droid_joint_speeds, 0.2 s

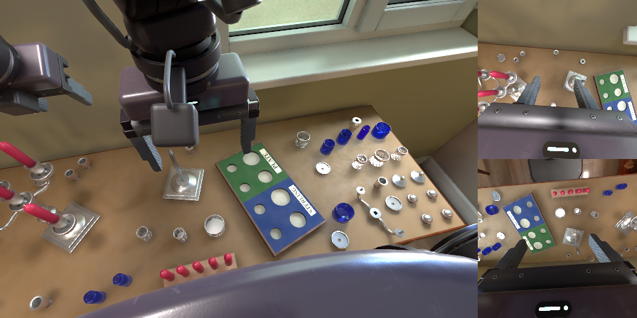R joints 162 18 -110 120 -52 60 -159, 310 -11 1196, 0 0 -100, 0 100 0, 110. L joints 157 49 -124 127 -72 15 -18, 473 197 1185, 50 0 -86, -2 -100 0, 58. Torso joints 741. Base. Camera 130 -18 1440, 54 -13 -83, -24 -97 0

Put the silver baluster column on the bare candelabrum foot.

[-0.01, -0.01, -0.05, -0.03, 0.00, -0.01, -0.05, 0.00, -0.05, -0.07, 0.00, -0.07, 0.02, 0.02, -0.01, 0.47, 0.000, -0.008, -0.001, 0.01]
